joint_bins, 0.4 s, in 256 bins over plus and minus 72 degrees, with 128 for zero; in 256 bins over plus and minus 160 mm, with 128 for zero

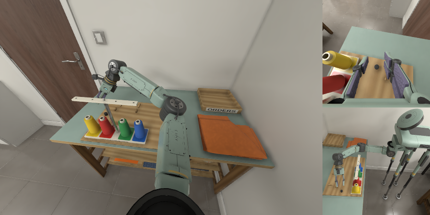R joints 7 91 -71 70 -72 76 -37, 749 432 926, -11 63 -77, 98 18 0, 42. Torso joints 572. Base. Camera 241 7 1311, 76 7 -64, 9 -100 0

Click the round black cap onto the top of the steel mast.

129 120 122 131 123 121 125 89 128 128 128 128
